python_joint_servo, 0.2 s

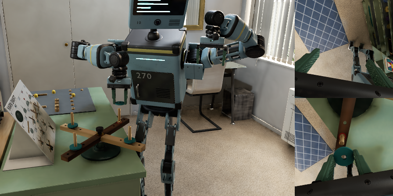R joints 125 18 -96 88 -79 88 57, 509 -49 183, 1 0 -100, 21 -98 0, 43. L joints 165 71 -101 119 -55 114 -126, 319 351 368, 0 -1 -100, 0 -100 1, 110. Torso joints 442. Base. Camera 1750 451 643, -91 -27 -31, -28 96 1
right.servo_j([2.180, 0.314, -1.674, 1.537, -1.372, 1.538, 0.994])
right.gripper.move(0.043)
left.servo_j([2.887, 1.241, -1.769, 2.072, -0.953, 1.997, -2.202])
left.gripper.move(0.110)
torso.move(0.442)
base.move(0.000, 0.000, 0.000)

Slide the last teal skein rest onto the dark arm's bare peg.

right.servo_j([2.168, 0.274, -1.675, 1.433, -1.379, 1.545, 0.930])
right.gripper.move(0.033)
